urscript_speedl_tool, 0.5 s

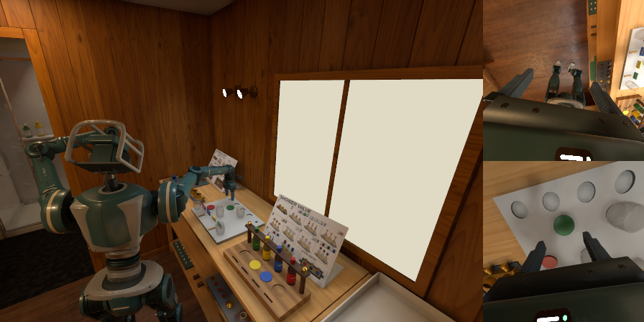R -86 775 1385, 0 100 0, 53 0 -85, 72. L -695 458 1140, 0 100 0, 99 0 16, 110. Base. Camera 893, 0 34 94, 100 0 0

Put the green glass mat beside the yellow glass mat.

speedl(in_tool([0.005, 0.006, 0.069, 0.00, 0.00, 0.00]), a=5) # right
rq_move(87) # right
speedl(in_tool([0.000, 0.000, 0.000, 0.00, 0.00, 0.00]), a=5) # left
rq_move(0) # left
set_base([0.000, 0.000, 0.000])
